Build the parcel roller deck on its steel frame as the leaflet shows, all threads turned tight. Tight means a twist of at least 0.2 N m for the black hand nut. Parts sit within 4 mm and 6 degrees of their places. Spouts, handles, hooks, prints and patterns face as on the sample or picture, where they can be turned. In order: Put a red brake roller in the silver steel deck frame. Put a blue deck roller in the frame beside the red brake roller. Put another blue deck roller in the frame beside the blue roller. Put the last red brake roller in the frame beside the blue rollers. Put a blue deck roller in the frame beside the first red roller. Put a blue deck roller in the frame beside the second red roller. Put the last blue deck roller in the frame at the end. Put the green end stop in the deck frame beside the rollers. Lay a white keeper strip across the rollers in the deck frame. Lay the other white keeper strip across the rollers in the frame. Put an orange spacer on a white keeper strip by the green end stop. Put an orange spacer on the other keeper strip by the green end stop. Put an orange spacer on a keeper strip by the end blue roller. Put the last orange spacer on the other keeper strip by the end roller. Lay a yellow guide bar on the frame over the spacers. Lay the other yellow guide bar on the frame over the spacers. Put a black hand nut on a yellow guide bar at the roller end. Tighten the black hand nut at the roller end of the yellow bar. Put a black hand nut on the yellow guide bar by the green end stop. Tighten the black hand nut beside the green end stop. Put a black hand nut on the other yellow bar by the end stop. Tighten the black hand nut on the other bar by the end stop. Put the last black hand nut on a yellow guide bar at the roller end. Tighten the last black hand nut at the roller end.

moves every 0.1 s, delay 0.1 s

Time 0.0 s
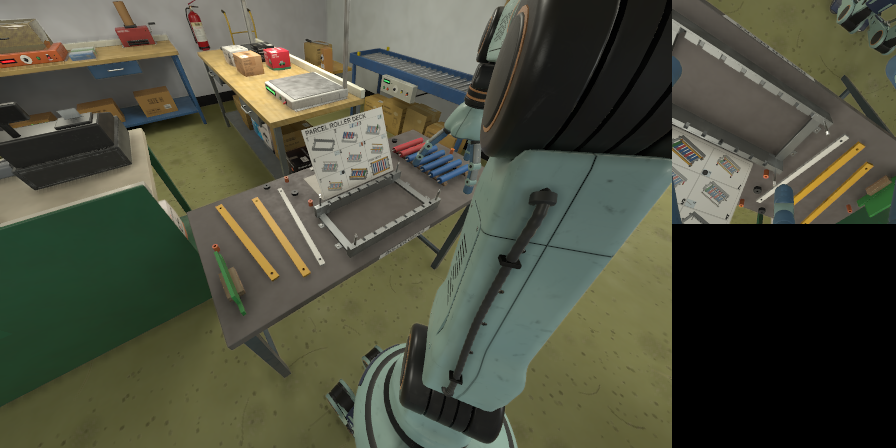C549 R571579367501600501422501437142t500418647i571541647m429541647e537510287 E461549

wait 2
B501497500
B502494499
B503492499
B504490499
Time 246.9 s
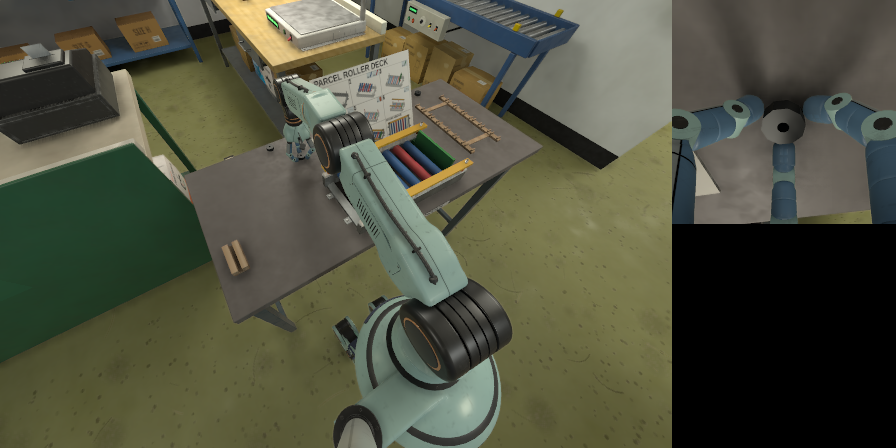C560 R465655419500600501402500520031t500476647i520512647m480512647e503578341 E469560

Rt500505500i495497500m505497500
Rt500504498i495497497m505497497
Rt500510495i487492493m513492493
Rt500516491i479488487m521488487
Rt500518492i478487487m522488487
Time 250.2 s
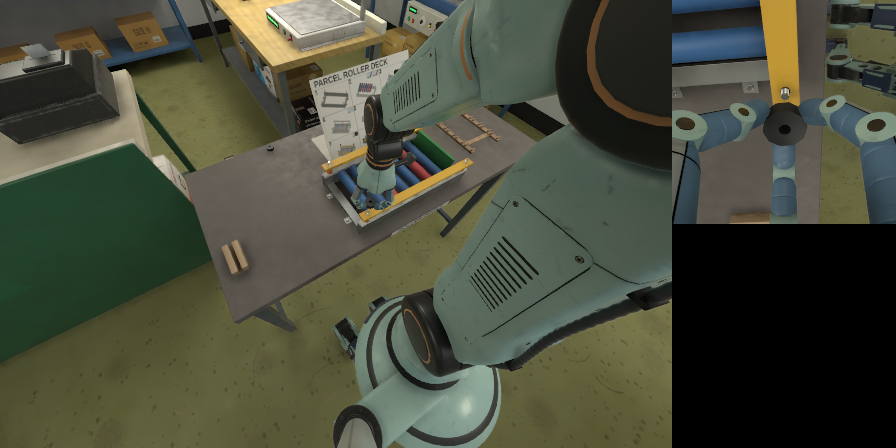C560 R522622338500600501494501400024t500480646i517510646m483510646e537504272 E469560

hold
R500501500
R500507500
R500514500
R500517501
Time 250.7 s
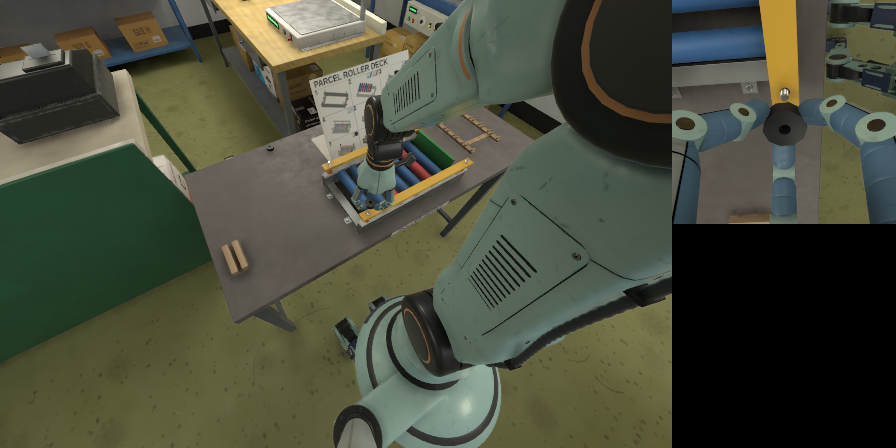C560 R522625338500600501494501400024t500480646i517510646m483510646e536504275 E469560

R500515501
R500509500
hold
hold
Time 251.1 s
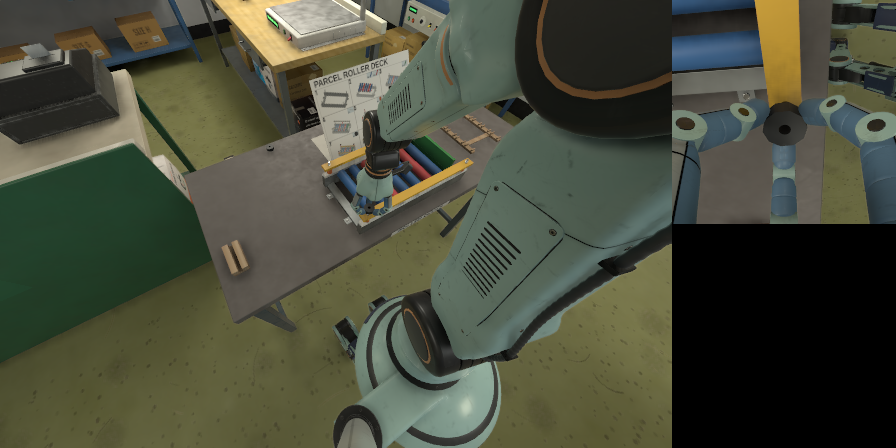C560 R522629338500600501494501400024t500480646i517510646m483510646e535505278 E469560

Rt500515493i478488487m522488487
R500501500
R500503500
R500504500
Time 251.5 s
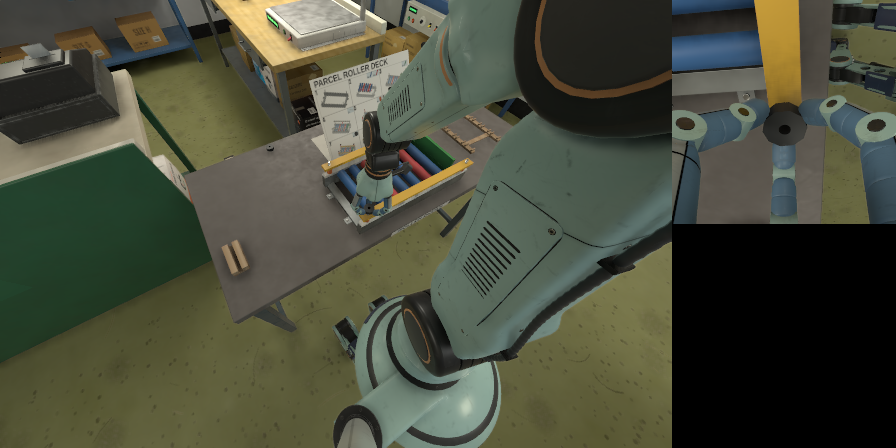C560 R522630338500600501494501400024t500480646i517510646m483510646e535505279 E469560

R500505500
R500506500
R500505500
hold
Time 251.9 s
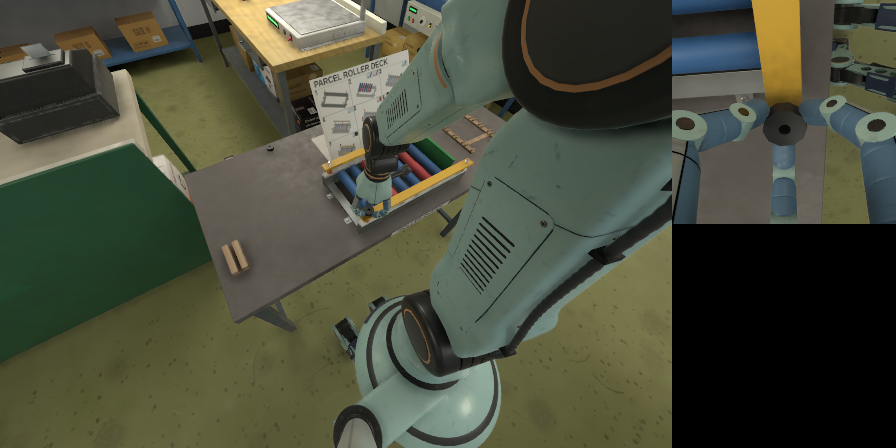C560 R522632338500600501494501400024t500480646i517511646m483510646e535505281 E469560

hold
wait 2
R500501500500505500500
R500502500500514500500
R500502500500530500500
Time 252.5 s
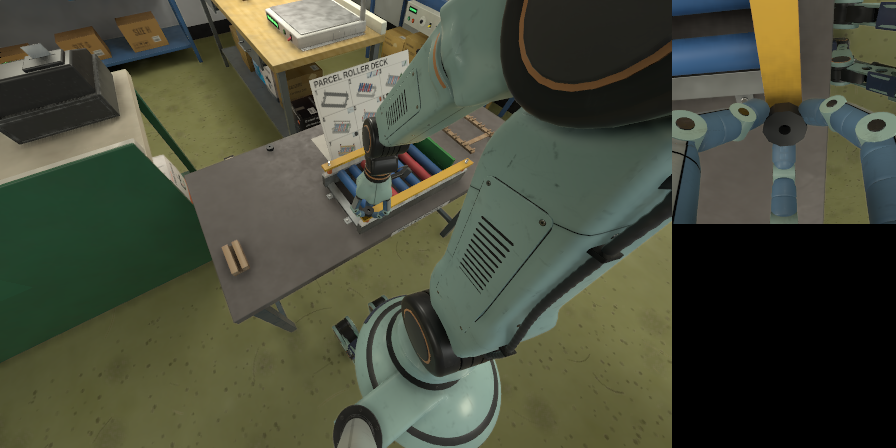C560 R522632338500600501488501401024t500480646i517510646m483510646e535505281 E469560

R500501500500546500500
R500501500500554500500
R500501500500555500500
R500501500500555500500
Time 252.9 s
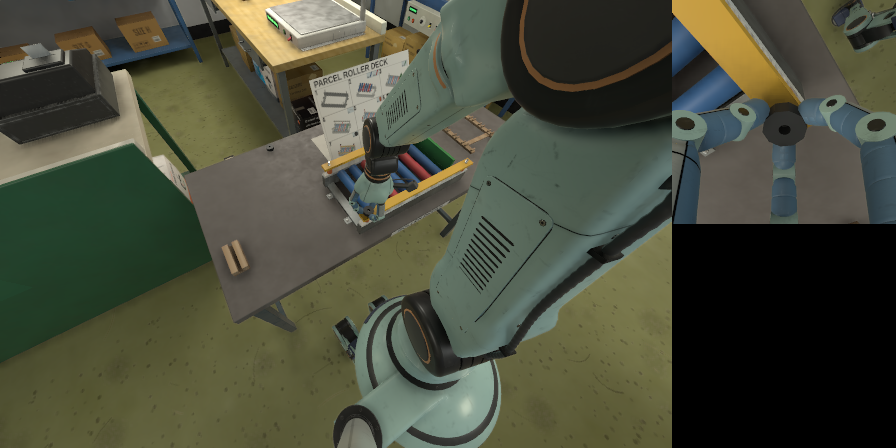C560 R522632338500600501428500431024t500480646i517510646m483510646e535505281 E469560

R499501500500555500500
R499501500500555500500
R500501500500555500500
R500501500500555500500
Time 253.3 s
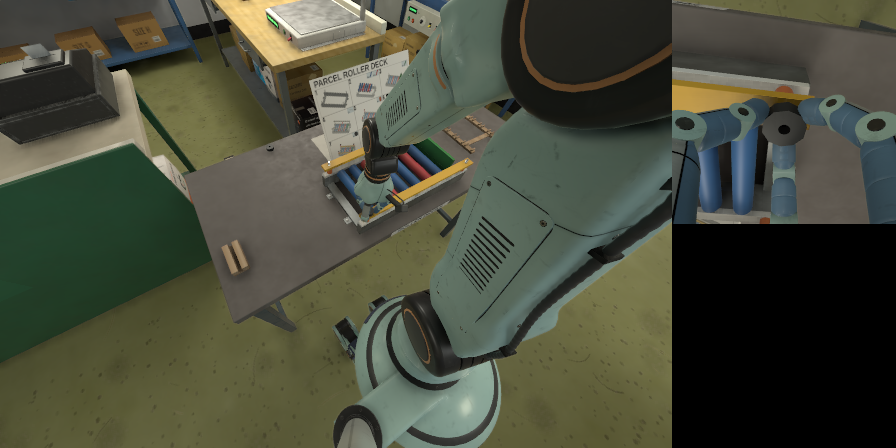C560 R522632338500600501401500517024t500480646i517510646m483510646e535505281 E469560

R499501500500555500500
R499501500500555500500
R500501501500556500500
R500501501500555500500
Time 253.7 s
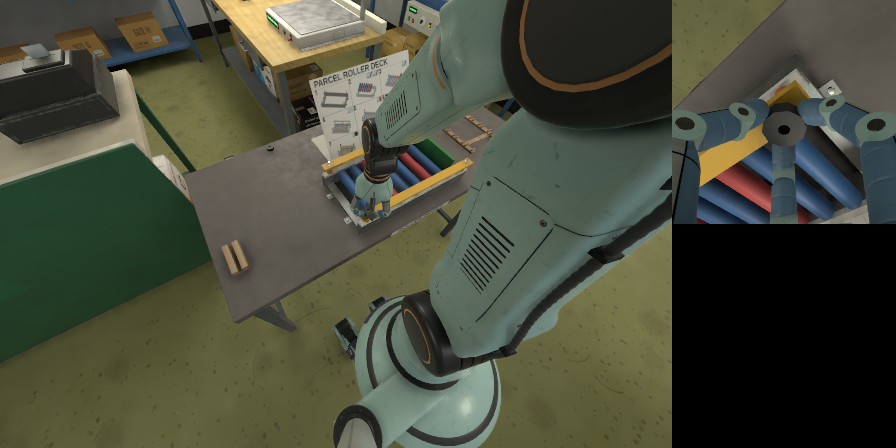C560 R522632338500600501437499578024t500480646i517510646m483510646e534505281 E469560

R500501501500551500500t500512495i483492491m517492491
R500501501500533500500t500504499i494497498m506497498
Rt500499500i501500500m499500500
Rt500497500i503502500m497502500
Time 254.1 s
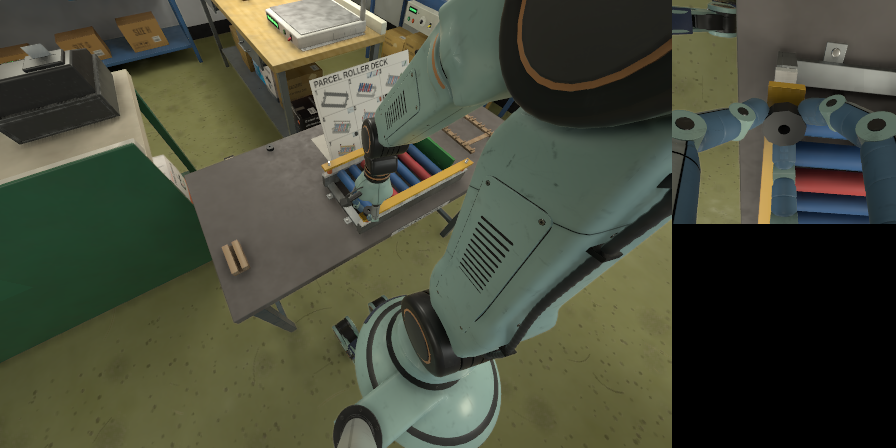C560 R522632338501600501492499600026t500479647i518510646m483510646e535505281 E469560

Rt500495500i504503500m496503500
R500501500t500483500i515510500m484509500
Rt500484500i514508500m486508500
Rt500490500i510506500
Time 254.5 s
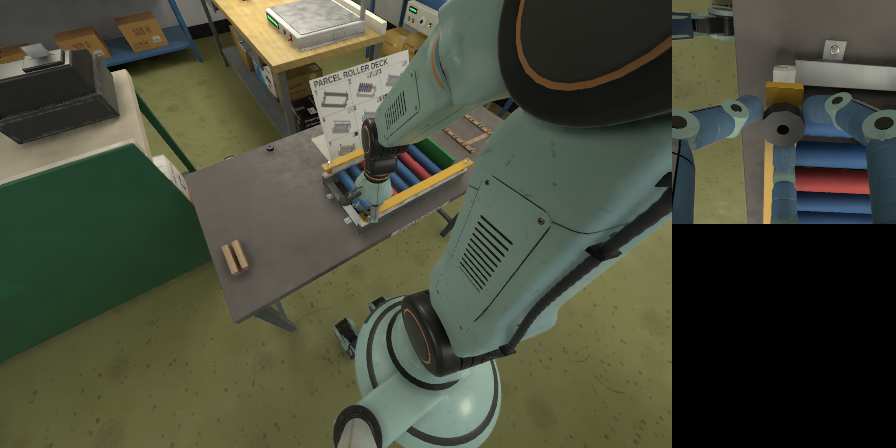C560 R522632338501600501492499600046t500468647i526515647m474515647e535505281 E469560

Rm496502500
hold
hold
hold
R491498512
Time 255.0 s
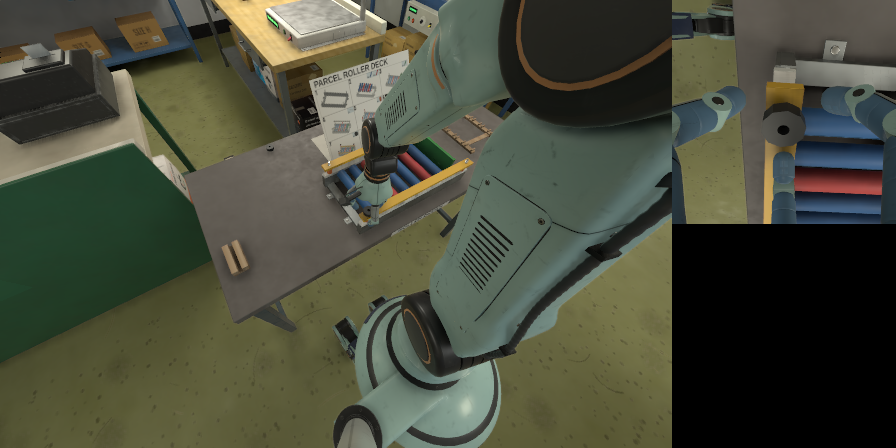C560 R522632338500600501492499600061t500462647i533519647m467519647e535505281 E469560

R483496523
R484497522
R490499517501500501500
R498499515t500503499
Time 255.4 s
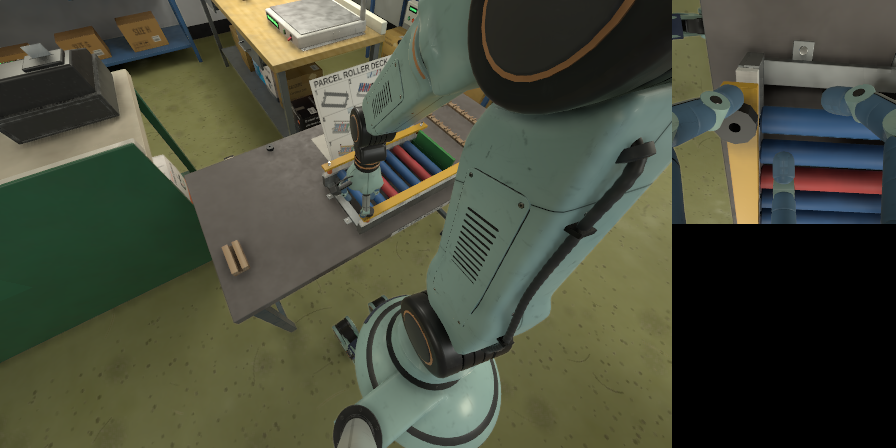C560 R516631347500600501492499600062t500460647i533519647m467519647e532507287 E469560

R505500515
R511500512t500503499
R517500508t500502500
R520500501
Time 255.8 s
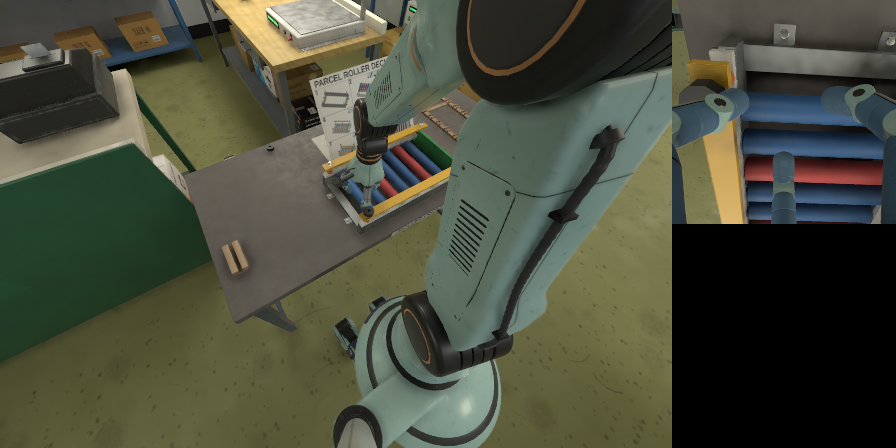C560 R520631352500600501492499600058t500465646i533519647m467519647e533508290 E469560

R519501495t500498501
R514501490501500499500t500496501
R509500487t500495501
R502500484t500494501
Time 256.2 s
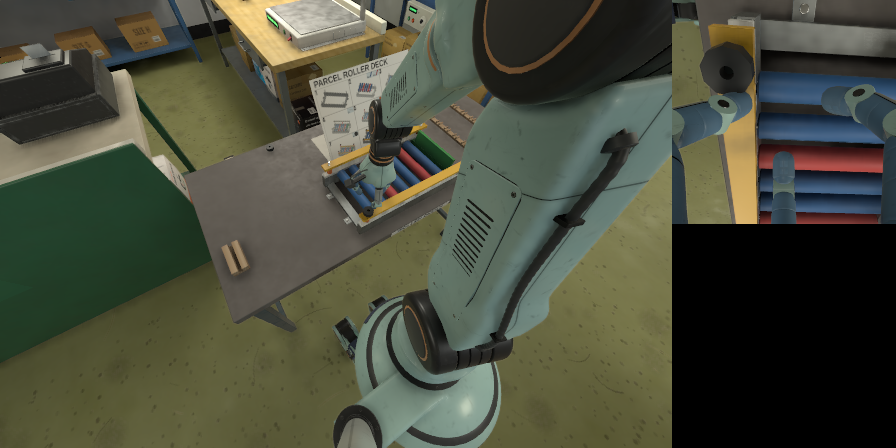C560 R527631349500600502492498600058t500466646i533519647m467519647e534507287 E469560

R495501484t500493501
R488500487
R482500491t500496501
R480501498t500501500
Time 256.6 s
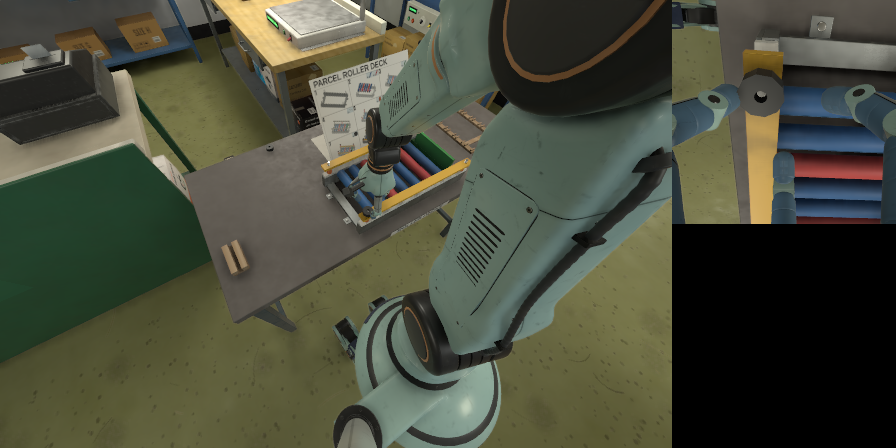C560 R522631343501600502492498600064t500457647i533519647m467519647e534506284 E469560

R482500504
R486500509t500504500
R491500512501500501500t500505500
R498500515t500505499
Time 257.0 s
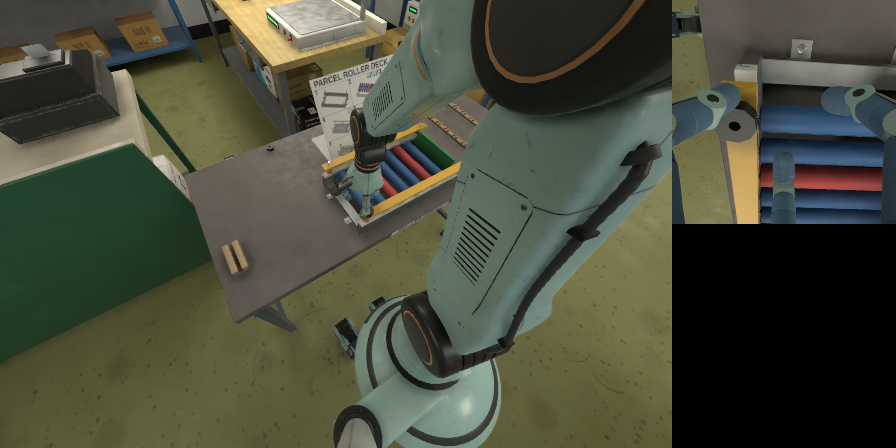C560 R517631346500600503492497600063t500459647i533519647m467519647e533507286 E469560

R504500515t500505499
R511500512t500504499
R517500507t500503500
R519501501
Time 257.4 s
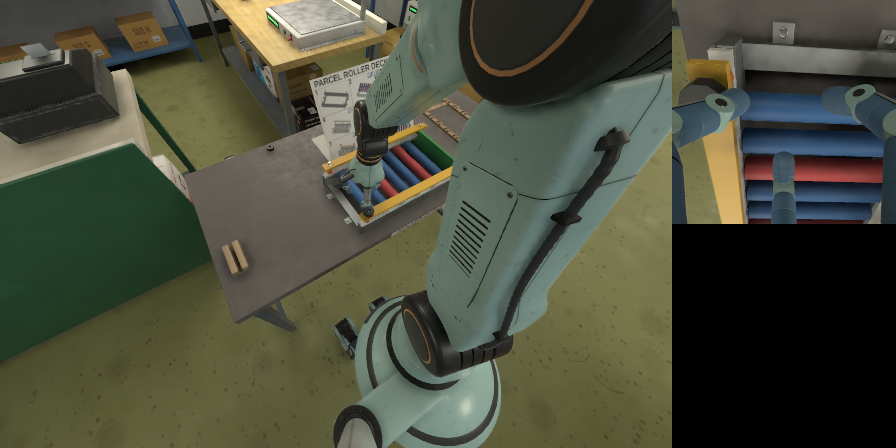C560 R520631352500600503492497600058t500466646i533519647m467519647e533508289 E469560

R518501496t500498500
R514500490t500496500
R509500486t500495501
R502500485501500499500t500493501
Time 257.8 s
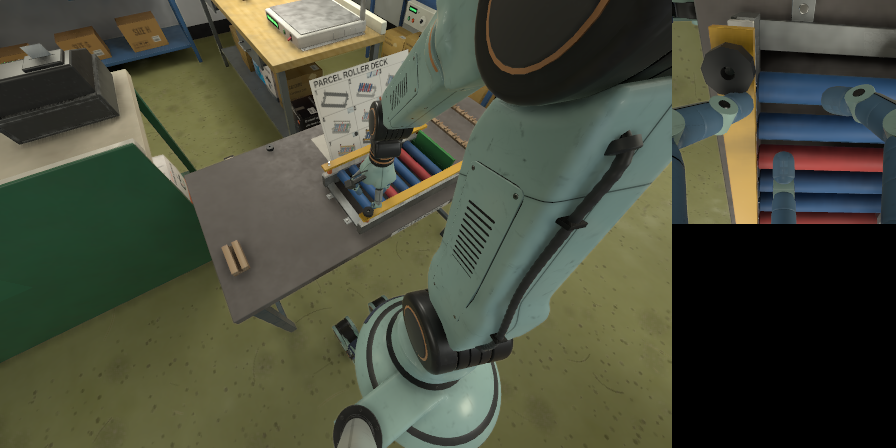C560 R527631348500600503492497600057t500466646i533519647m467519647e534507286 E469560

R495500484t500493501
R488500487t500493501
R482500492
R480501498
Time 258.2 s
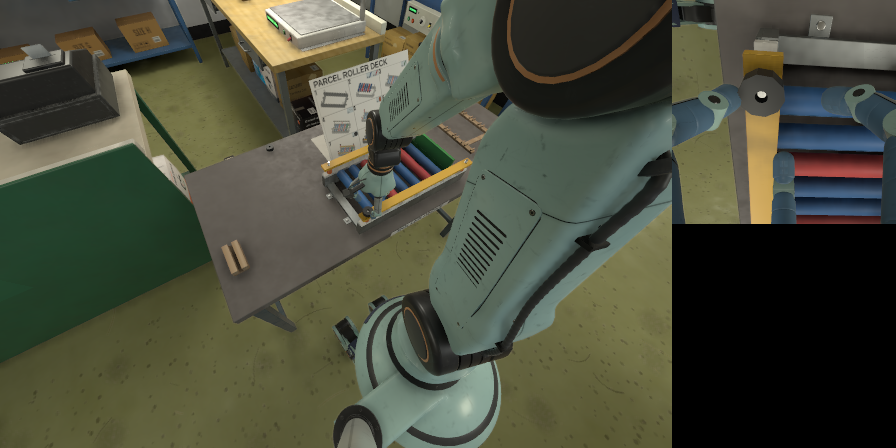C560 R523631343501600504492496600063t500457647i533519647m467519647e534506283 E469560

R482501503t500502500
R486500509t500504500
R490500513501500501500t500505500
R497500515t500506499
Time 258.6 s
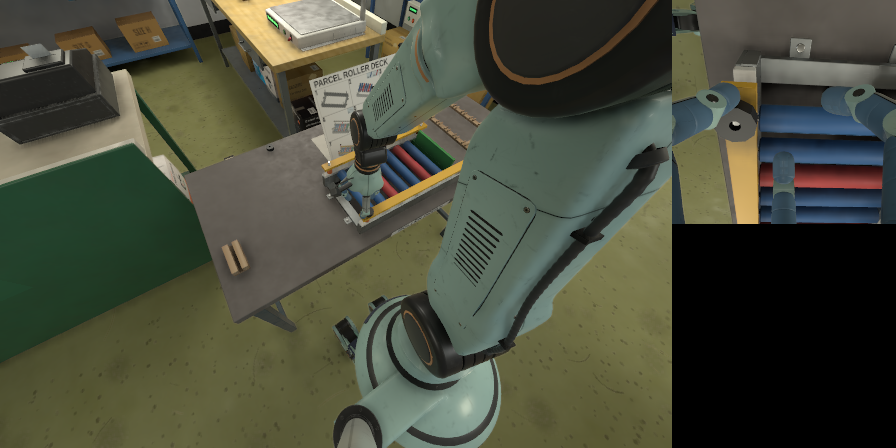C560 R516631347500600505492495600062t500459647i533519647m467519647e533507286 E469560

R504500515
R512500512t500504499
R517500508
R519500501
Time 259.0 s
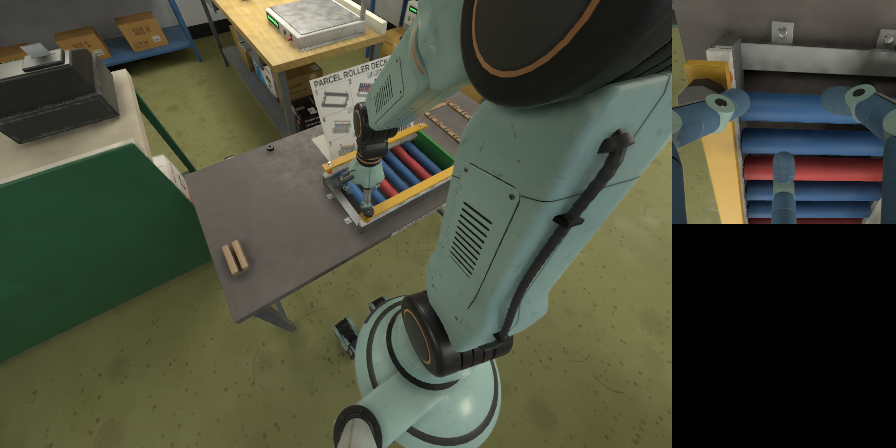C560 R520631352500600505492495600058t500466646i533519647m467519647e533508289 E469560

R518500495
R515500490t500496501
R510501486t500495501
R502501484t500494501
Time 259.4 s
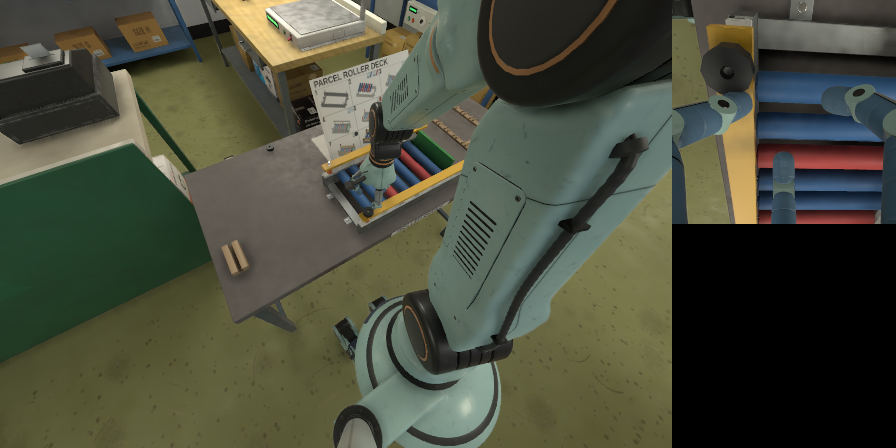C560 R527631348500600505492495600057t500466646i533519647m467519647e534507286 E469560

R495500484501500500500t500493501
R488500487t500494501
R484500491
R488500496
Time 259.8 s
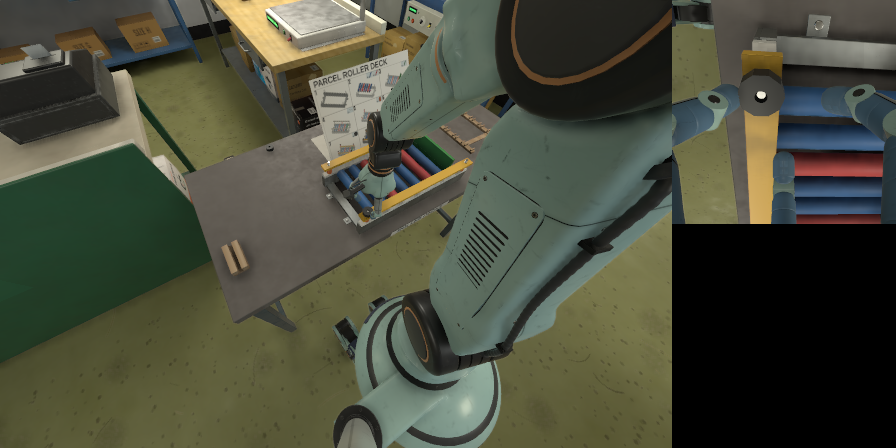C560 R523631343500600506491494599063t500458647i533519647m467519647e535506282 E469560

Rt500502500
Rt500503500
Rt500504500
R498501501t500505500
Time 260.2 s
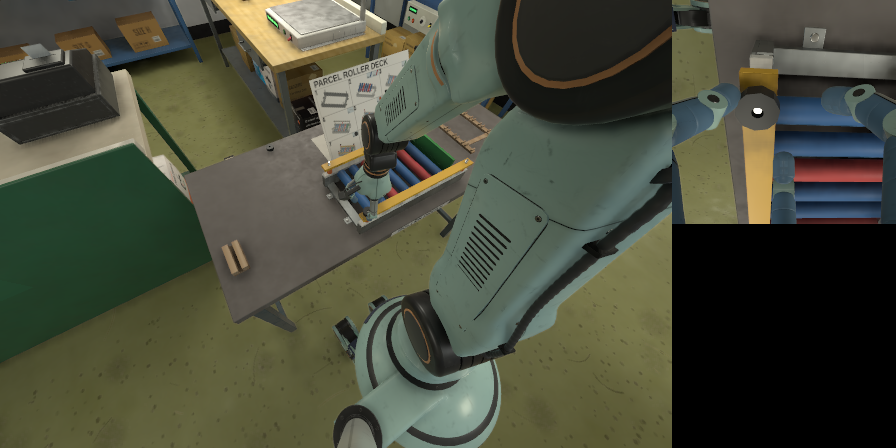C560 R522631343500600506492494600063t500458647i533519647m467519647e534506282 E469560

R492501502t500505499
R486500505t500506499
R486500510
R490500511t500507499
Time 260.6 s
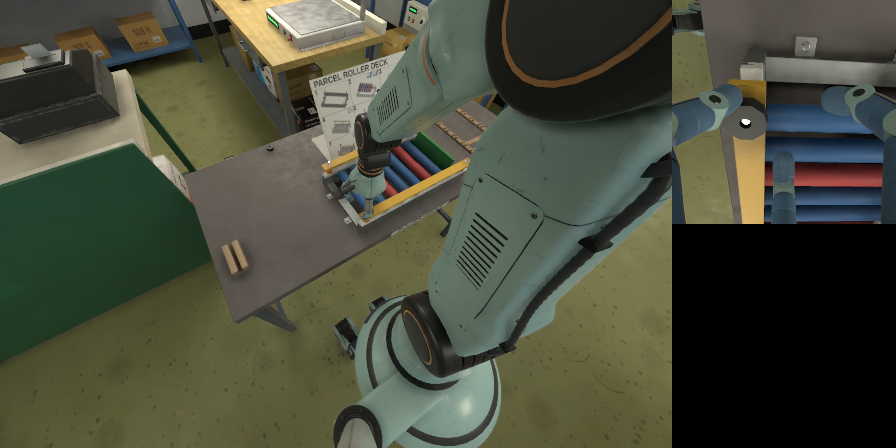C560 R517631345500600506492494600061t500461647i533519647m467519647e533506284 E469560

R497500499t500506499
R503500485t500508499i496497500m505498500
R512501479498500500500
R519502481495500500500t500504500i496497500m505498500
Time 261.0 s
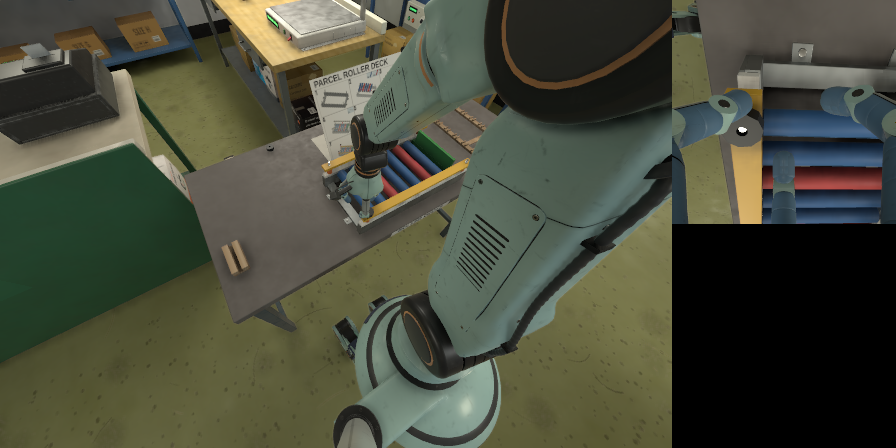C560 R520632340500600504492496600050t500469646i530517647m471517647e534506282 E469560

R514502490t500498501i496498500m504497500
Rt500499501i499500500m501499500
R500500500499500499500t500505499i493497498m506496498
Rt500503500i497499500m502499500
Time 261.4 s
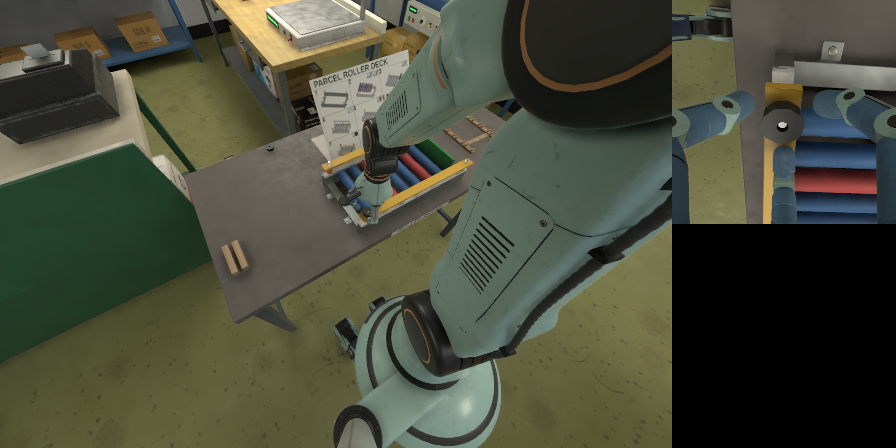C560 R522632338500600501492499600043t500471646i525515646m475515646e535505281 E469560

Rt500507498i492495498m508495498
Rt500499501i501500501m499500501
Rm499501501
R500500500500490500500t500499501i502501501m498501501
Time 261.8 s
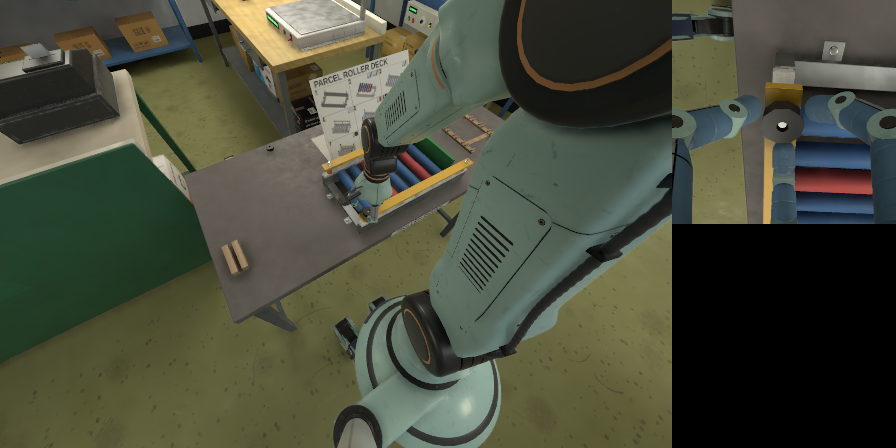C560 R522632338500600501492499600039t500472647i524514646m476513646e535505281 E469560

R500500500500471500500
R500500500500459500500
R500500500500455500500
R500500500500454500500
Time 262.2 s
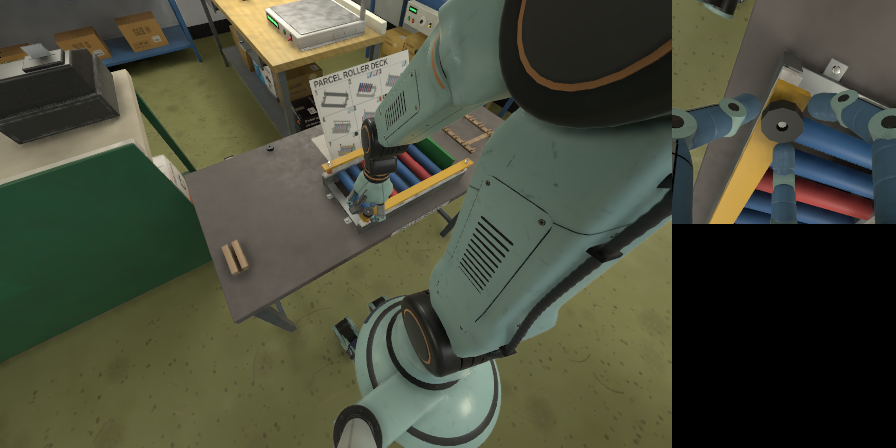C560 R522632338500600501441500581040t500473647i524514646m476514647e535505281 E469560

R500500500500454500500
R500500500500455500500
R500500500500455500500
R500500500500465500500
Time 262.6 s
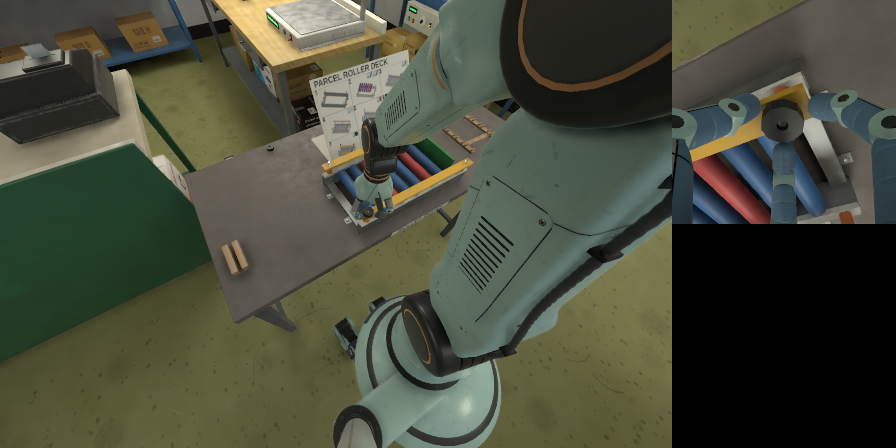C560 R522632338500600501403500525040t500473647i524514646m476514647e535505281 E469560

R500500500500483500500
hold
hold
Rt500505500i496498500m504498500
hold
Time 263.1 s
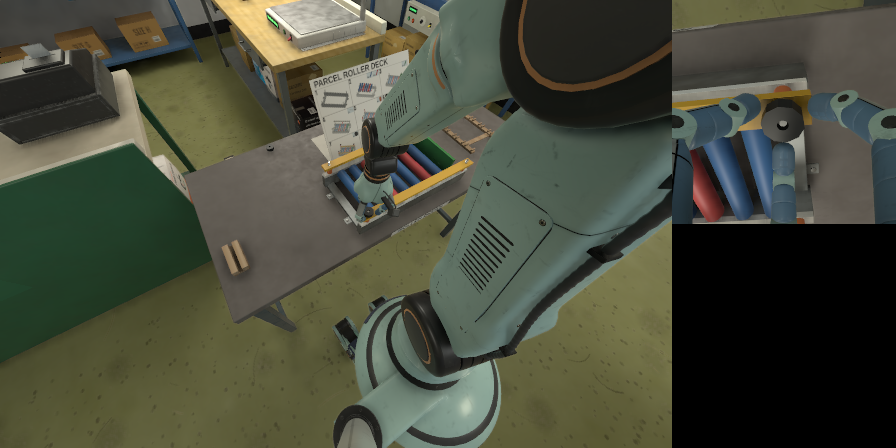C560 R522632338500600501400500510038t500473647i524514646m476513647e535505281 E469560

Rt500505500i496498500m504498500
Rt500503500i496498500m504498500
Rt500500499i496498500m504498500
Ri496498500m504498500
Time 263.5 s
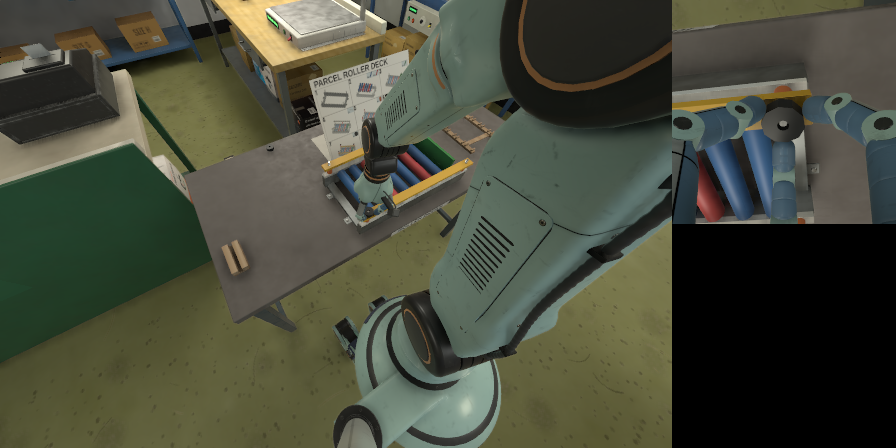C560 R522632338500600501400500510030t500477647i520511647m481511647e535505281 E469560

Ri501500500m504497500
Rt500506498i494496497m506497497
Rt500517493i481489489m518490489
Rt500521490i475486484m524487484
R500500500500504500500t500519491i476487485m523487485
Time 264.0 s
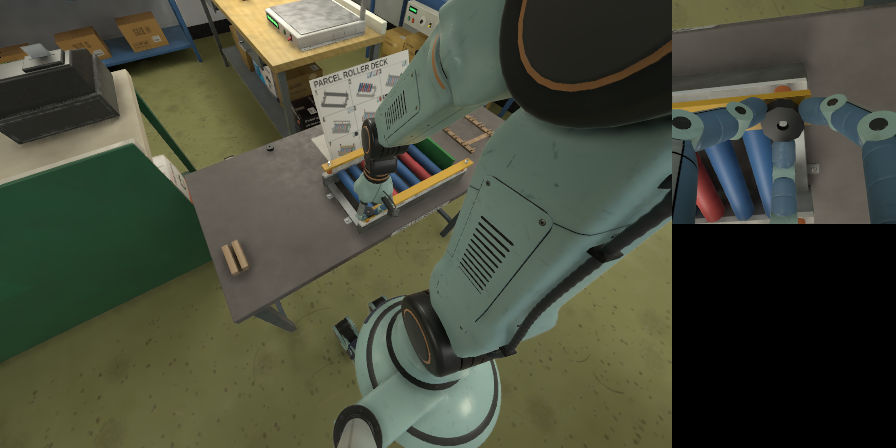C560 R522632338500600501401500511024t500479646i518509646m484510646e535505281 E469560

R500499501500523500500
R500499500500544500500
R500499500500553500500t500519491i475487485m523485485
R500499500500554500500t500522489i472486482m526484481
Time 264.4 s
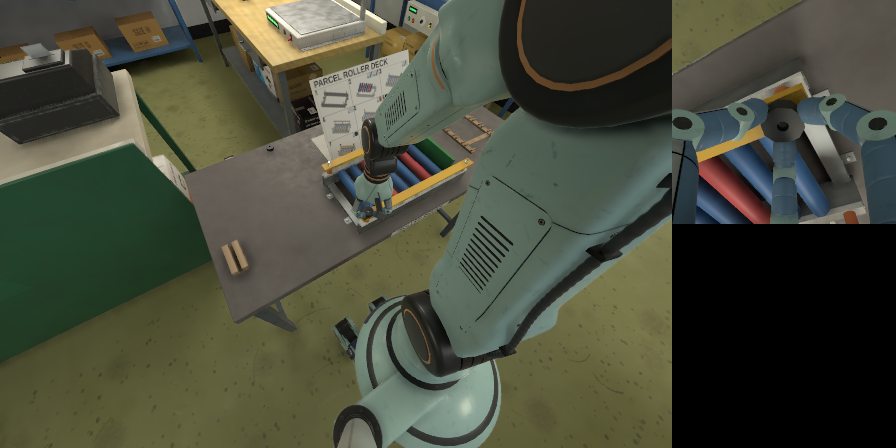C560 R522632338500600501421500561024t500479646i518509646m484510646e535505281 E469560

R500499500500555500500t500524487i469485479m529482478
R500499500500554500500t500526486i468484477m531482476
R500499500500546500500
R500499500500537500500t500525486i469484478
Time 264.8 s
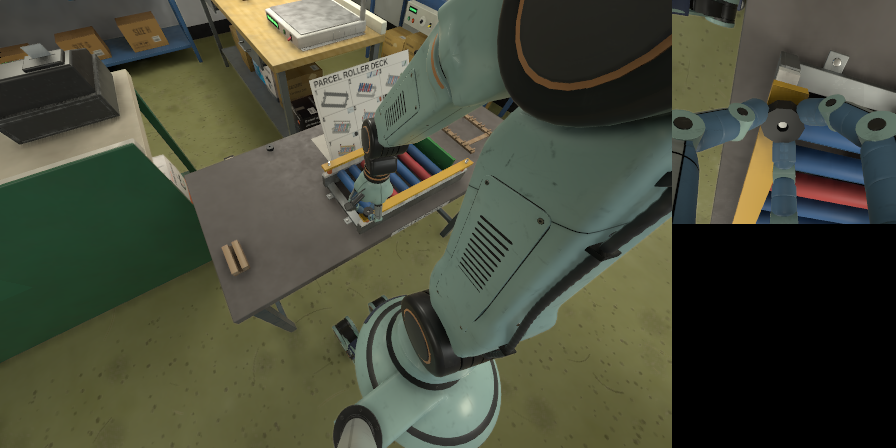C560 R522633338500600500486500599023t500479646i517509645m484510646e534506281 E469560

R499499500501534500500
R499499500501533500500t500523488i471486481m528482479
R500499500500533500500t500518491i475488485m524485484
R499499500500533500500t500521489i472487482m527483480
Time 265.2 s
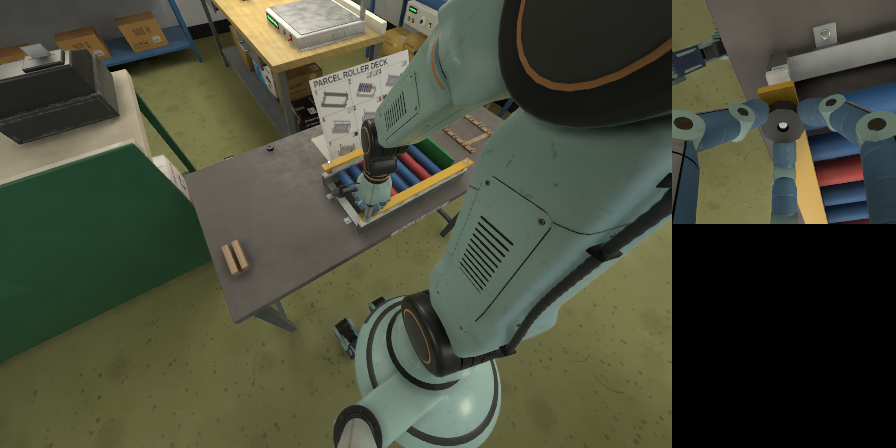C560 R522633338501600501535499594024t500479645i517509646m484510646e534506281 E469560

R499499500500533500500t500520490i473488483m526483482
R499499500500533501500t500518491i475489485m524484483
R499499500500533500500t500521489i472487482m527482480
R499499500501533500500t500523488i469486479m529480477
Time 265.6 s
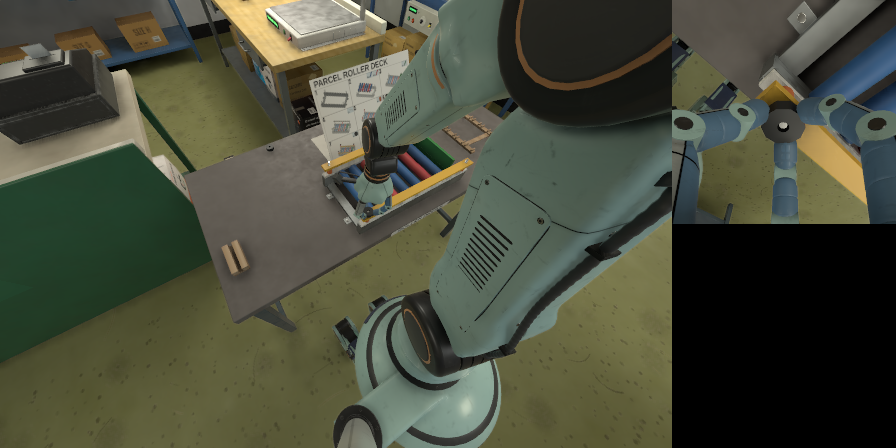C560 R522633338500600500576500565024t500480645i518508646m484511646e534506281 E469560

R499499500501533500500t500524487i466487477m530479476
R499499501500532500500m529477476
R499499501500524500500i464490477m528475476
R499499501500516500500
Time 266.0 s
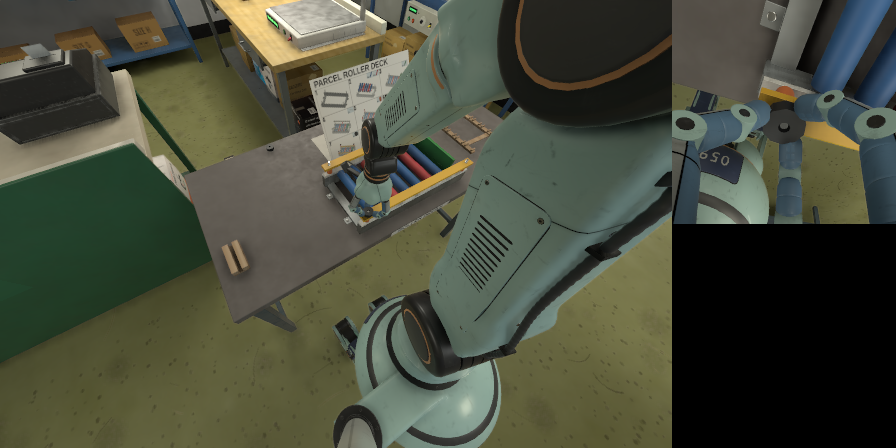C560 R522633338500600501596499527023t500481645i519506645m487514646e534506281 E469560

R499499500500512500500i463492477m526472476
R499499500500511500500
R499499501500511500500
R499499501500512500500i463493476m525471475
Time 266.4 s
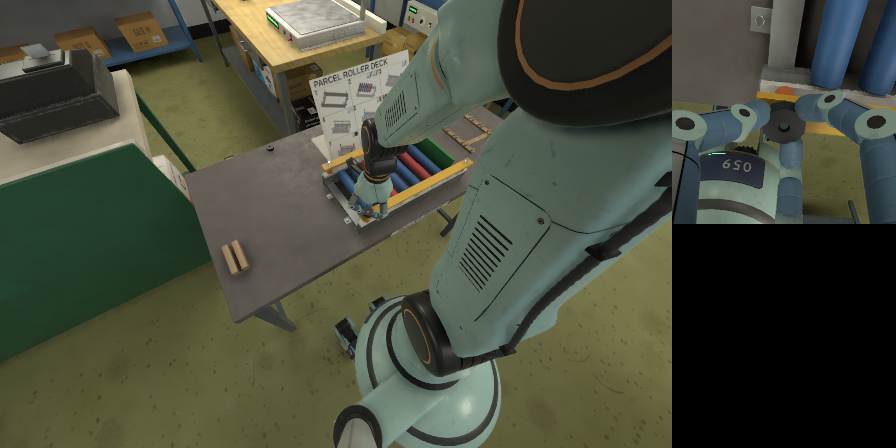C560 R522633338500600500599500511023t500481645i519507645m487514646e534506281 E469560

R499499500501512500500
R500500500500499500500i463492477m524469475
hold
hold
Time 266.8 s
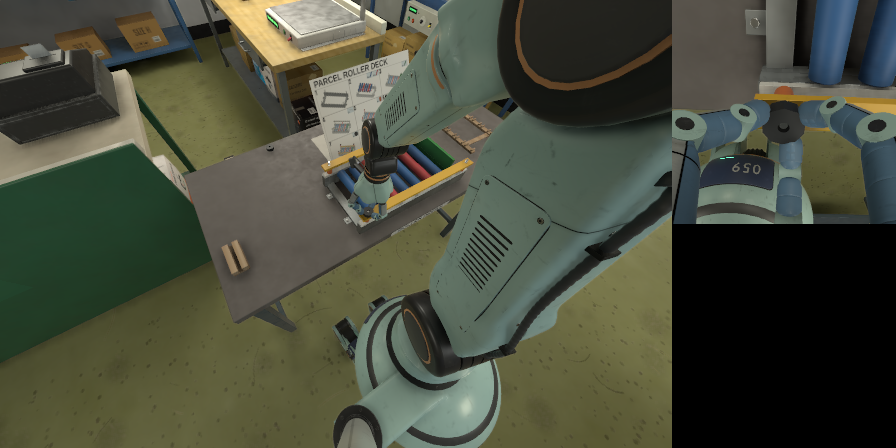C560 R522633338500600500600500507023t500480645i515511645m486513646e534506281 E469560

R499500500500501500500
Rt501523487i467488478m524469475
hold
R499500500500495500500
R499500500500487500500t501522489i472486482m525472477
R499500500500488500500t500510495i486495493m513489492
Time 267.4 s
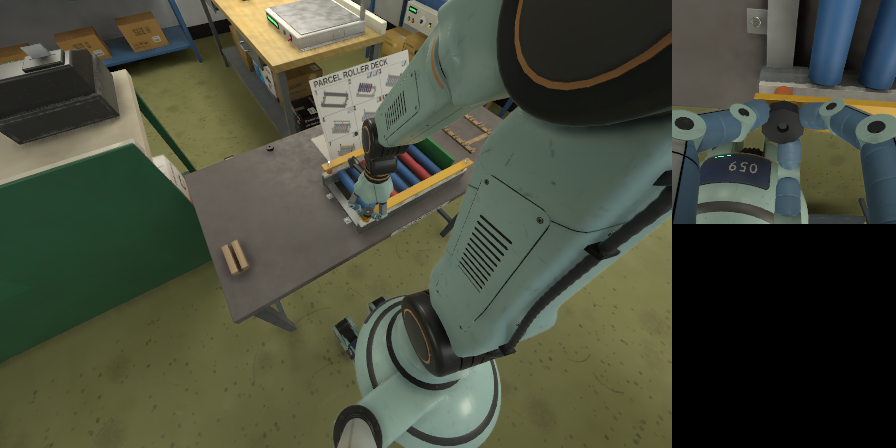C560 R522633338500600501599500517022t500480645i514512645m485512646e534506281 E469560

Rt500499500i501499500m501501500
Rt500498500i503500500m500503500
Rt500496500i505501500m498503500
Rt500493500i508502500m493503499
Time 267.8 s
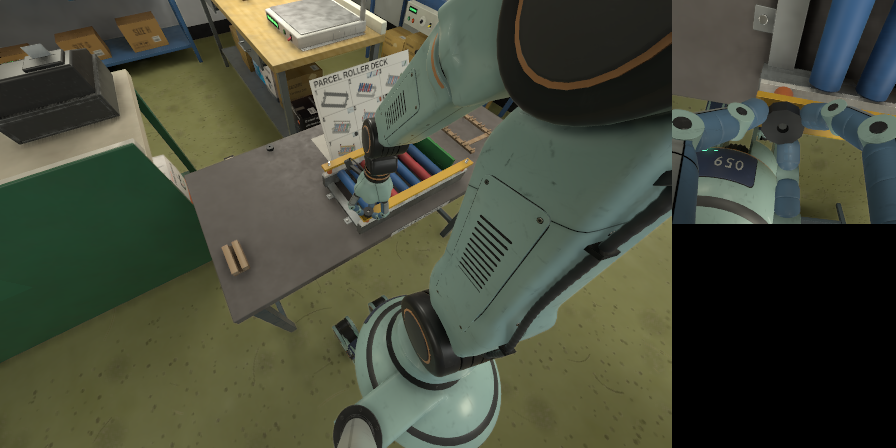C560 R522633338500600501598500521028t500478646i516513646m483515646e534506281 E469560

Rt500493501i509502501m491501500
Rt500496501i507501501m493500500
Ri503500501m497499501
hold
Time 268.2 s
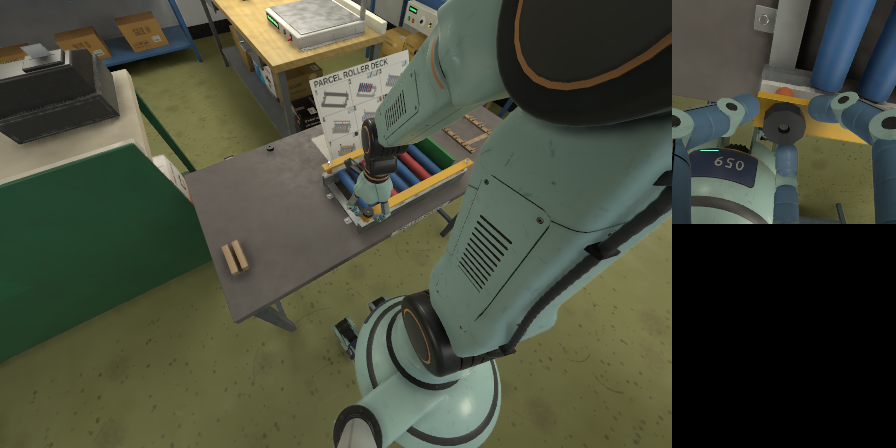C560 R522633338500600500598500521042t500471646i525515646m475516646e534506281 E469560

hold
Rm500499500
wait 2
R500493500
R500484500
R500480500
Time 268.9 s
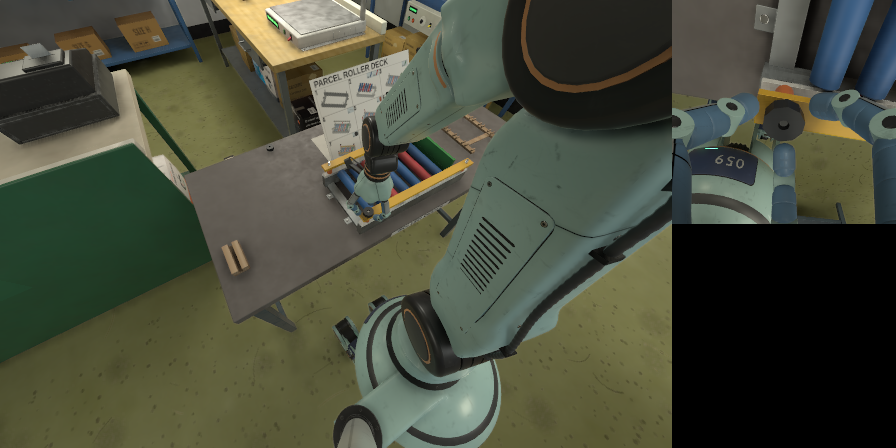C560 R522628338500600501598500521042t500471647i525515647m475515647e535505278 E469560

R500480499
R500486500
R500494500
hold
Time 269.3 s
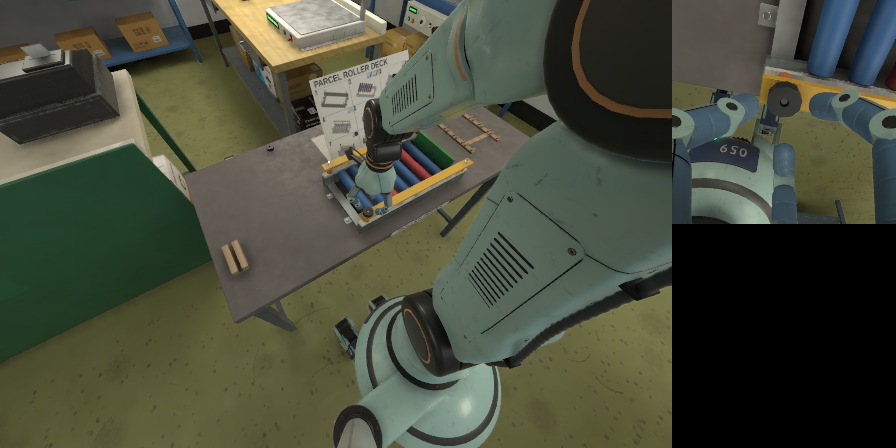C560 R522623338500600501598500521042t500471647i525515647m475515647e536504274 E469560

hold
hold
B505497500
B515491500
B528484501
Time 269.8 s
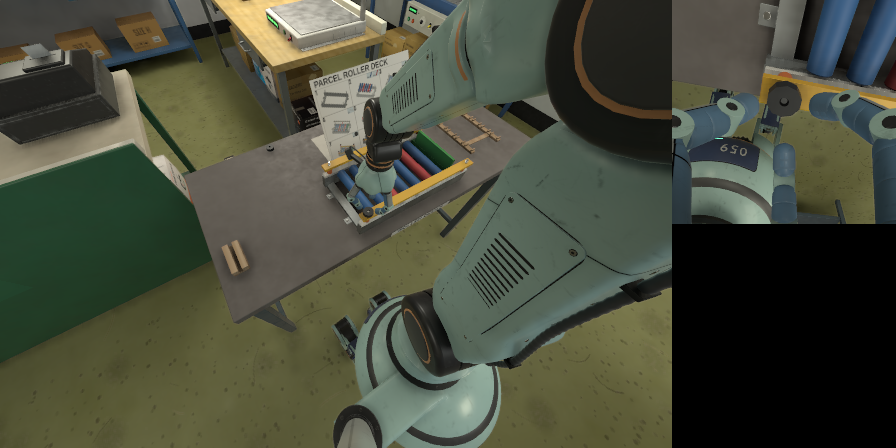C560 R522623338500600501598500521042t500471647i525515647m475515647e536504276 E469560

B540477501
B547473501
B549472500
B546474500
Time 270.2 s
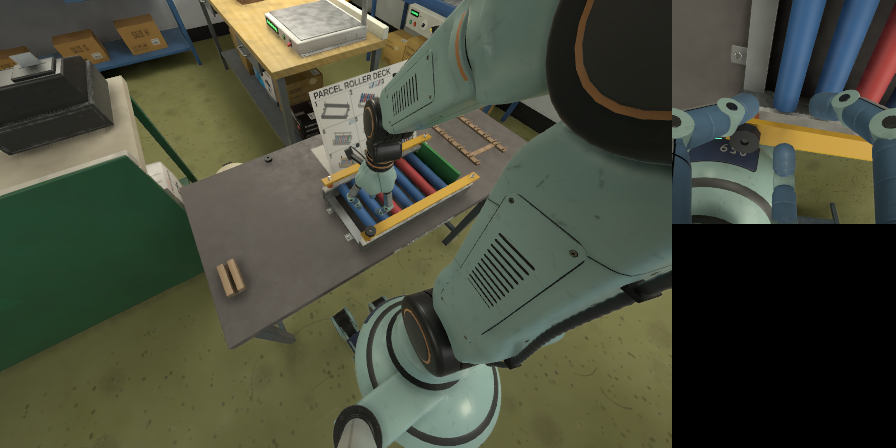C560 R522623338500600501598500521042t500471647i525515647m475515647e536504277 E469560

B539477501
B529483501
B516490500
hold
